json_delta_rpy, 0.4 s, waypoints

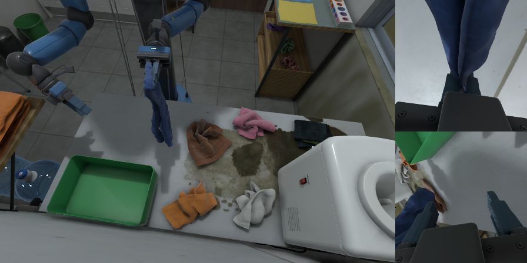R 494 -114 935, 23 63 -74, -26 -69 -67, 80. L 473 186 1132, 99 12 0, -12 99 -1, 9. Base. Camera 824 367 1540, -45 -5 -89, -14 99 2

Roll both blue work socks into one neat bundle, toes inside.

{"right": {"position": {"x": -0.5, "y": -0.6, "z": -0.2}}, "left": {"position": {"x": -0.6, "y": 4.0, "z": -6.0}, "rotation": {"roll": 9.5, "pitch": 1.0, "yaw": 1.4}, "grip": 0.06}, "base": {"forward": 0.0, "left": 0.4, "turn_left": 0.0}}
